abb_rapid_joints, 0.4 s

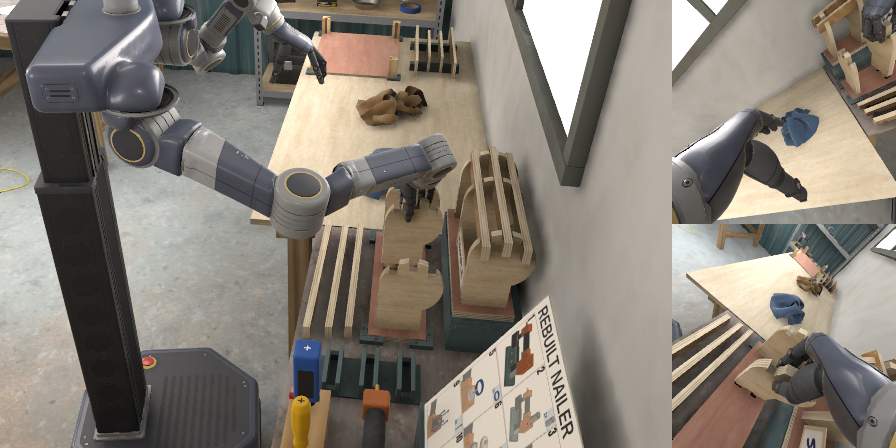R joints 24 78 -82 51 110 -71 -66, 592 -79 956, -2 2 -100, 6 100 2, 10, tips 15 31 125, 22 55 126, 4 55 124, -13 53 122, -28 53 109. L joints -104 -66 130 131 69 -107 34, 372 287 1104, 0 0 -100, -100 0 0, 96, tips 15 12 123, 21 -106 124, 4 -106 125, -13 -107 122, -28 -104 102. Torso joints 612. Base. Camera 290 -1307 1816, 10 81 -58, 99 -10 3
T_ROB_R: MoveAbsJ [24.0,77.9,-82.2,50.9,110.4,-71.3,-66.2], vmax, fine, tool0;
T_ROB_R: g_MoveTo 9.7;
T_ROB_R: Set_thumb [15.2,30.6,125.2];
T_ROB_R: Set_index [22.0,55.4,126.2];
T_ROB_R: Set_middle [3.7,55.3,124.1];
T_ROB_R: Set_ring [-13.3,53.2,122.3];
T_ROB_R: Set_little [-27.6,52.6,109.0];
T_ROB_L: MoveAbsJ [-104.1,-66.5,130.5,130.8,68.8,-106.9,33.8], vmax, fine, tool0;
T_ROB_L: g_MoveTo 96.0;
T_ROB_L: Set_thumb [15.0,12.0,123.1];
T_ROB_L: Set_index [21.1,-105.7,124.2];
T_ROB_L: Set_middle [4.0,-106.2,125.3];
T_ROB_L: Set_ring [-12.5,-106.9,121.5];
T_ROB_L: Set_little [-28.1,-104.4,102.2];
Set_torso [611.6];
Set_base [0.0,0.0,0.0];

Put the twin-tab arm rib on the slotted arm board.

T_ROB_R: MoveAbsJ [24.4,78.0,-82.8,52.5,109.4,-70.1,-63.3], vmax, fine, tool0;
T_ROB_R: g_MoveTo 0.0;
T_ROB_R: Set_thumb [12.8,55.0,116.8];
T_ROB_R: Set_index [20.3,40.9,120.3];
T_ROB_R: Set_middle [4.7,53.3,123.1];
T_ROB_R: Set_ring [-12.1,47.3,119.5];
T_ROB_R: Set_little [-27.3,51.8,109.4];
Set_base [0.1,-0.1,0.0];
